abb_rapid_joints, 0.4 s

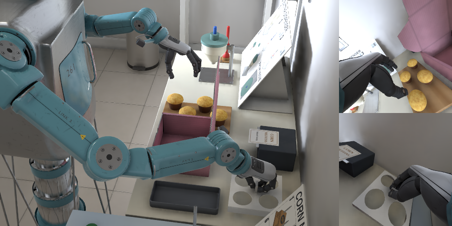R joints 53 16 -52 58 38 -46 39, 635 -112 891, 1 31 -95, 100 -1 1, 3, tips 15 35 124, 21 53 125, 4 53 125. L joints -18 39 12 133 36 -59 21, 387 310 970, 20 -18 -96, -98 3 -21, 67, tips 15 -6 124, 21 -89 126, 4 -88 125. Torso joints 392. Base. Camera 518 -1046 1785, -11 81 -58, 99 13 0
T_ROB_R: MoveAbsJ [52.6,16.4,-51.9,58.1,37.9,-45.8,38.9], vmax, fine, tool0;
T_ROB_R: g_MoveTo 2.5;
T_ROB_R: Set_thumb [15.3,35.4,124.4];
T_ROB_R: Set_index [21.4,53.2,124.9];
T_ROB_R: Set_middle [4.0,52.7,125.2];
T_ROB_L: MoveAbsJ [-18.1,39.0,11.5,133.3,36.1,-58.6,21.2], vmax, fine, tool0;
T_ROB_L: g_MoveTo 67.5;
T_ROB_L: Set_thumb [15.1,-5.8,124.1];
T_ROB_L: Set_index [21.1,-88.5,125.7];
T_ROB_L: Set_middle [4.2,-88.0,125.3];
Set_torso [391.8];
Set_base [0.0,0.0,0.0];

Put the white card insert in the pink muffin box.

T_ROB_R: MoveAbsJ [42.1,33.3,-48.2,89.1,36.0,-55.6,47.8], vmax, fine, tool0;
T_ROB_R: g_MoveTo 0.0;
T_ROB_R: Set_thumb [15.3,42.4,122.5];
T_ROB_R: Set_index [21.1,49.9,123.7];
T_ROB_R: Set_middle [4.2,50.2,124.1];
T_ROB_L: MoveAbsJ [-18.0,39.1,11.5,133.2,36.1,-58.6,21.2], vmax, fine, tool0;
T_ROB_L: g_MoveTo 67.6;
T_ROB_L: Set_thumb [15.2,-5.4,124.1];
T_ROB_L: Set_index [21.1,-88.7,125.7];
T_ROB_L: Set_middle [4.2,-88.2,125.3];
